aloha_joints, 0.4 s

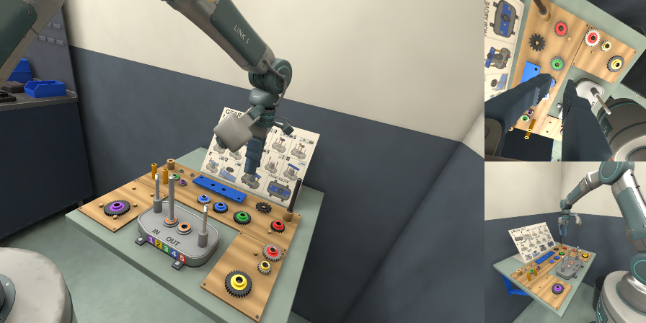R joints 45 29 89 0 62 -121, 441 -414 209, 0 0 -100, -97 24 0, 25. Torso joints 198. Base. Camera -104 -390 503, 89 0 -45, 8 -98 16
[0.790, 0.509, 1.556, 0.001, 1.079, -2.118, 0.28, 0.198, 0.000, 0.000, 0.000]

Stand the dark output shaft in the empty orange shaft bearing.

[0.851, 0.758, 1.144, -0.003, 1.230, -2.177, 0.28, 0.198, 0.000, 0.000, 0.000]
